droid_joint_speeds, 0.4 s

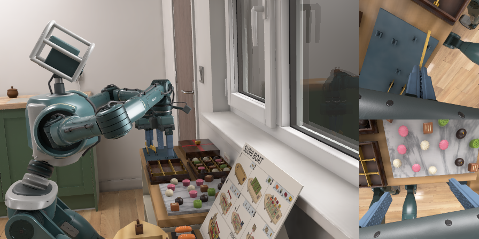R joints 110 56 -90 115 106 -100 51, 391 -227 164, 1 -1 -100, 17 -99 1, 110. L joints 98 63 -92 124 96 -93 -13, 366 242 79, -1 0 -100, -96 -27 1, 2. Torso joints 276. Base. Camera 249 -1777 544, 12 98 -18, 99 -13 -5

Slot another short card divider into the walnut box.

[0.00, 0.00, 0.00, 0.00, 0.00, 0.00, 0.00, 0.00, 0.09, -0.76, -0.04, -0.27, 0.12, 0.08, 1.68, 0.98, 0.000, 0.000, 0.000, 0.000]
